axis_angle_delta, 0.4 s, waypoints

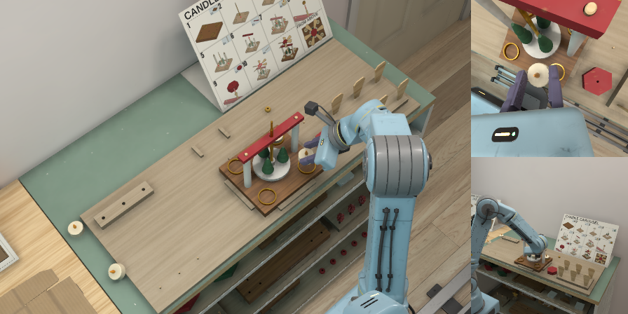R 456 -187 128, 57 39 -72, 56 -83 -1, 36. Base. Camera -111 452 1400, 44 -32 -84, -65 -76 -5

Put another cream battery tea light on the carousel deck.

position: 0.1 -2.3 -4.9; rotation: -0.04 -1.00 0.00 2.1; gripper: 0.0
base: 0.0 -0.1 0.0
